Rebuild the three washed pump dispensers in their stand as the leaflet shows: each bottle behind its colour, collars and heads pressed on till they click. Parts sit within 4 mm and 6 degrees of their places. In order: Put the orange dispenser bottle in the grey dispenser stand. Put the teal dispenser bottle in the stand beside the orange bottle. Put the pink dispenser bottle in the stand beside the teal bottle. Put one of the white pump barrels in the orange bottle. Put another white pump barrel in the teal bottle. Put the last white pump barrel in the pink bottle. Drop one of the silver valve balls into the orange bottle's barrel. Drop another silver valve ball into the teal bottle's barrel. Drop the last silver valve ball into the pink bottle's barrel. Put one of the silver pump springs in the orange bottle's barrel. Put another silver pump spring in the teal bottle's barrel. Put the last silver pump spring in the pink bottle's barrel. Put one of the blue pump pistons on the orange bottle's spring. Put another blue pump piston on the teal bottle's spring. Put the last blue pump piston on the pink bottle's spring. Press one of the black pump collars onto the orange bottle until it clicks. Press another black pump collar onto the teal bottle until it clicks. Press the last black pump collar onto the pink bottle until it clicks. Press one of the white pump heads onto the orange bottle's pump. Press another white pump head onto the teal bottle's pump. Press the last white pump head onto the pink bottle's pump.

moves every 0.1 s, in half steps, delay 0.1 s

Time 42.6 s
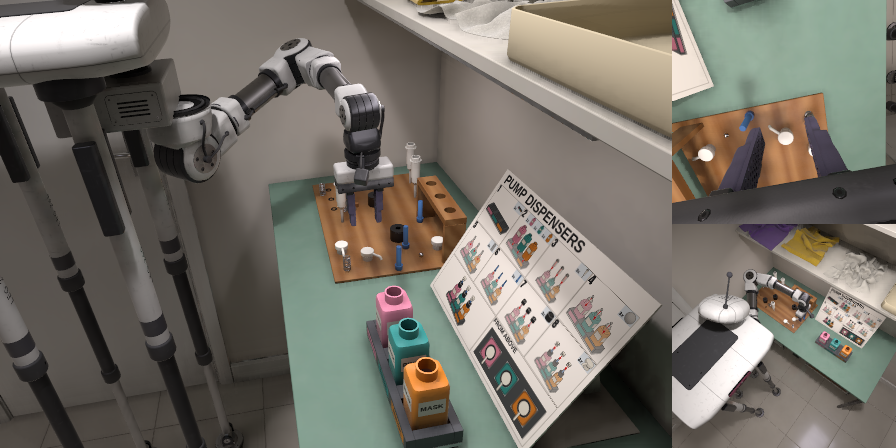C531 R504634480501600500401501484042e470570561

R477496615
R474496615
R474496615
R477496615
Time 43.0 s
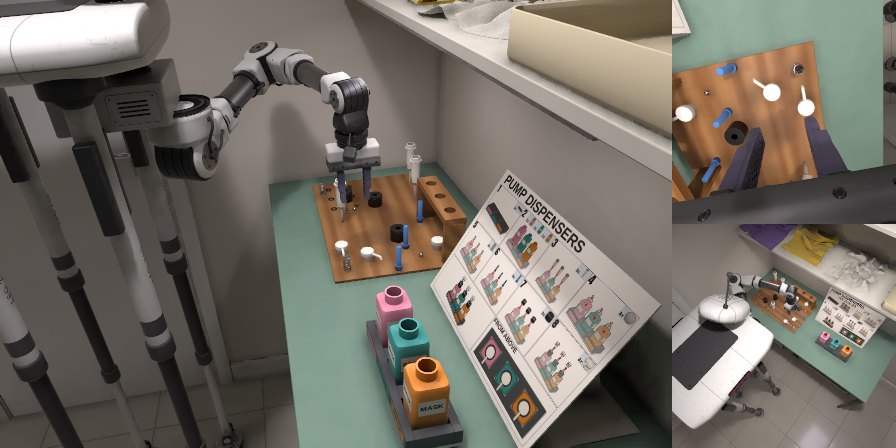C531 R499633503501600500401501484042e449573576

R477496615e395528533
R476496613
R476498613
R477500612
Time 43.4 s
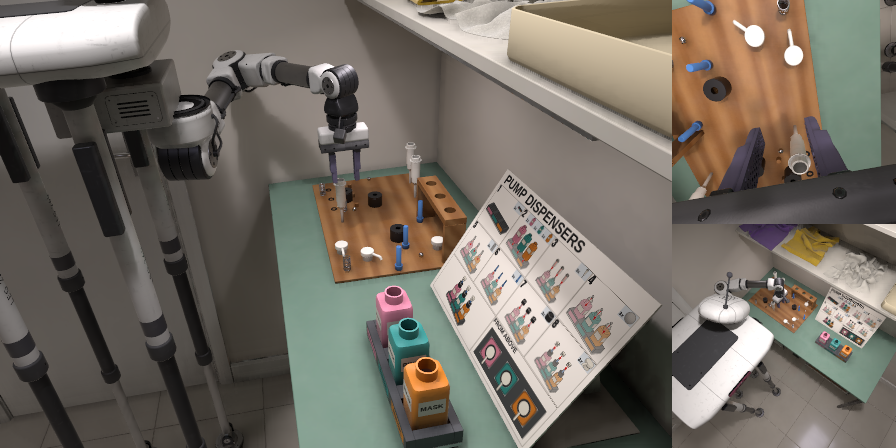C531 R494632529501600500401501484042e421580584

R481510590
R487522560
R493522531
hold
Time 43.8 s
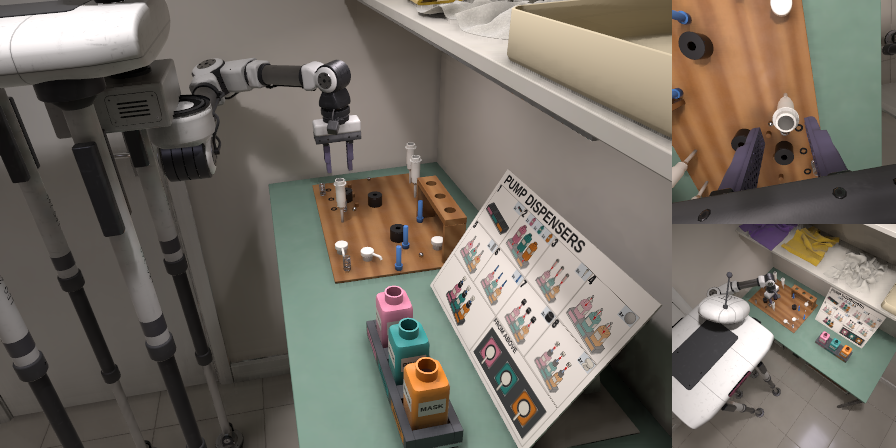C531 R492635543500600500401500484042e411583585

hold
hold
R500512500
R500524500
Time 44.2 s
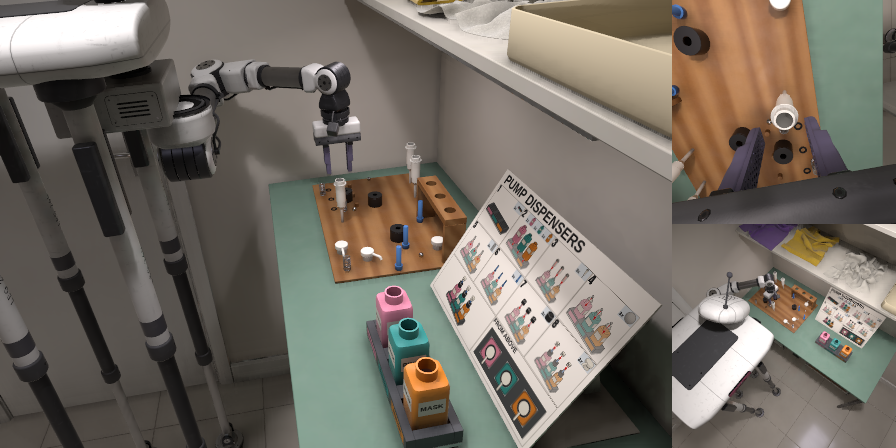C531 R492635544500600500401500484042e410584585

R500528500
R500526500
R500524500
R500522500
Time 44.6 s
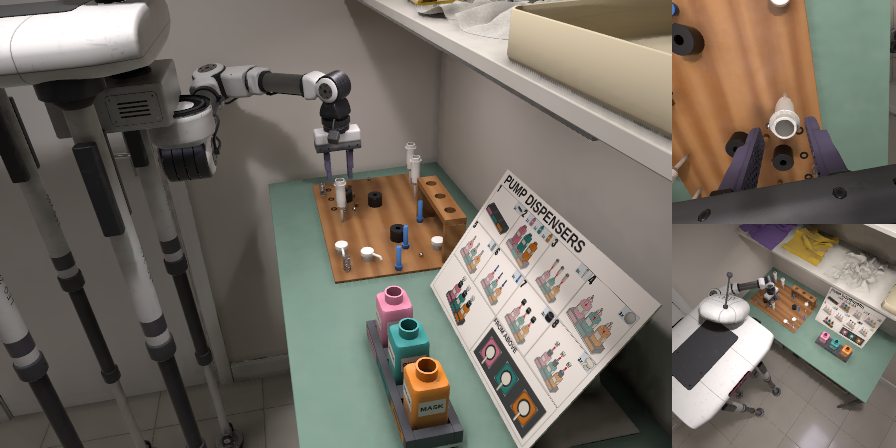C531 R492641544500600500401500484042e411586585

R500512500
hold
hold
R500500500500500500475
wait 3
